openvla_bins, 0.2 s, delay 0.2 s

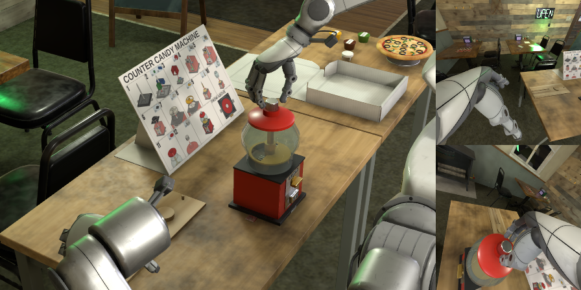R 129 -108 1635, -1 87 50, -95 15 -29, 41, tips 14 23 134, 26 80 135, 7 80 135, -12 77 131. L -151 161 1049, 22 44 87, 91 22 -34, 104, tips 9 10 133, 25 -112 135, 6 -113 135, -11 -113 131. Base. Camera 1092, 0 -84 -54

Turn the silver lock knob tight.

133 109 120 128 128 128 175 128 124 128 128 132 128 127 132 128 128 133 128 128 128 128 128 128 128 255 128 128 128 128 128 128 128 128 128 128 128 128 128 128 128
